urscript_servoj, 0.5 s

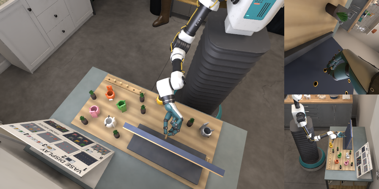R joints 10 21 96 54 -41 -126, 601 -306 149, 94 -25 -24, 19 95 -24, 0, tips 15 37 124, 24 51 126, 6 53 125, -10 43 56, -22 42 51. Torso joints 443. Base. Camera 856 -375 914, -49 -10 -86, -19 98 -1
servoj([0.1695, 0.3680, 1.6717, 0.9338, -0.7070, -2.1953])
rq_move(255)
set_thumb([0.015, 0.037, 0.124])
set_index([0.024, 0.051, 0.126])
set_middle([0.006, 0.053, 0.125])
set_ring([-0.010, 0.043, 0.056])
set_little([-0.022, 0.042, 0.051])
set_torso([0.443])
set_base([0.000, 0.000, 0.0000])

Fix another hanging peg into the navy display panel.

servoj([0.2066, 0.3631, 1.6174, 0.9579, -0.7078, -2.2324])
set_thumb([0.016, 0.044, 0.122])
set_index([0.022, 0.048, 0.124])
set_middle([0.006, 0.050, 0.124])
set_ring([-0.010, 0.043, 0.055])
set_little([-0.021, 0.042, 0.051])
